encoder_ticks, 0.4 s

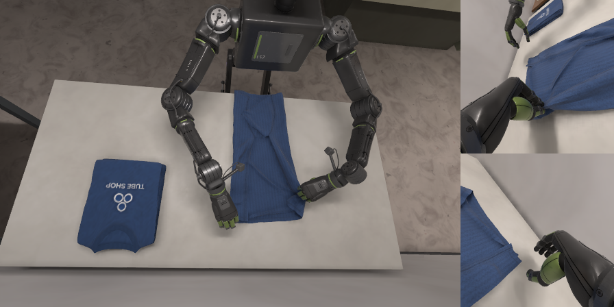R joints 67 30 -60 66 61 -48 4, 695 -159 899, 19 9 -98, 88 43 21, 44, tips 15 18 124, 21 76 125, 4 76 125, -13 77 122, -27 79 109. L joints 65 33 -59 68 89 -66 -41, 596 147 872, 1 -3 -100, -41 91 -3, 0, tips 16 -38 126, 21 -50 125, 4 -48 126, -12 -47 122, -28 -48 110. Torso joints 385. Base. Camera 728 -237 1740, -31 9 -95, 0 100 10
2810,2385,1366,2796,2743,1502,2096,44,15,18,124,21,76,125,4,76,125,-13,77,122,-27,79,109,2792,2421,1375,2823,3065,1292,1576,0,16,-38,126,21,-50,125,4,-48,126,-12,-47,122,-28,-48,110,385,0,0,2048

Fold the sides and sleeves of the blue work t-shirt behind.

2810,2385,1366,2796,2743,1502,2096,44,15,17,124,21,77,126,4,76,125,-13,76,122,-27,79,109,2772,2446,1367,2803,3089,1316,1533,0,17,-63,117,20,-41,121,4,-42,123,-12,-47,122,-28,-48,110,385,0,0,2048
